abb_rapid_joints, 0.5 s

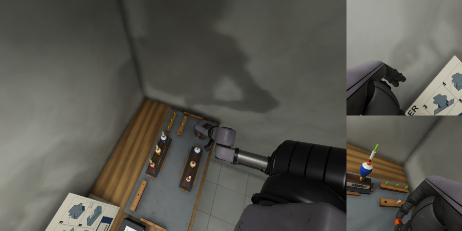R joints -40 28 117 -7 -42 47, 283 -403 187, 5 -1 -100, 95 -31 5, 1, tips 14 33 125, 21 54 126, 5 44 67, -12 41 59, -27 39 54. L joints 3 26 131 21 -94 17, 450 340 395, 0 0 -100, -100 0 0, 96, tips 15 12 123, 26 -105 124, 5 -106 125, -16 -106 122, -40 -102 103. Torso joints 751. Base. Head -54 60. Camera 199 -54 987, 29 -40 -87, -81 -58 0
T_ROB_R: MoveAbsJ [-40.3,27.7,116.5,-7.0,-42.0,46.6], vmax, fine, tool0;
T_ROB_R: g_MoveTo 1.2;
T_ROB_R: Set_thumb [13.8,32.7,124.7];
T_ROB_R: Set_index [21.0,53.7,126.3];
T_ROB_R: Set_middle [5.0,44.0,66.8];
T_ROB_R: Set_ring [-11.6,41.3,58.7];
T_ROB_R: Set_little [-27.4,38.8,53.8];
T_ROB_L: MoveAbsJ [3.0,26.0,130.9,21.4,-93.7,16.7], vmax, fine, tool0;
T_ROB_L: g_MoveTo 96.0;
T_ROB_L: Set_thumb [15.0,12.0,123.1];
T_ROB_L: Set_index [25.9,-105.4,124.4];
T_ROB_L: Set_middle [5.0,-106.2,125.3];
T_ROB_L: Set_ring [-16.1,-106.3,121.7];
T_ROB_L: Set_little [-39.7,-102.0,103.2];
Set_torso [750.7];
Set_base [0.0,0.0,0.0];
Set_head [-54.3,60.3];

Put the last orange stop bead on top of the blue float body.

T_ROB_R: MoveAbsJ [-44.7,21.7,122.2,-9.0,-42.5,40.7], vmax, fine, tool0;
T_ROB_R: g_MoveTo 0.0;
T_ROB_R: Set_thumb [15.3,41.2,122.2];
T_ROB_R: Set_index [20.0,45.8,123.6];
T_ROB_R: Set_middle [5.0,44.0,67.2];
T_ROB_R: Set_ring [-11.5,41.4,58.7];
T_ROB_R: Set_little [-27.2,38.4,54.0];
T_ROB_L: MoveAbsJ [2.9,25.9,130.9,21.3,-93.7,16.7], vmax, fine, tool0;
T_ROB_L: Set_thumb [15.0,11.9,123.1];
Set_base [0.0,0.2,0.0];
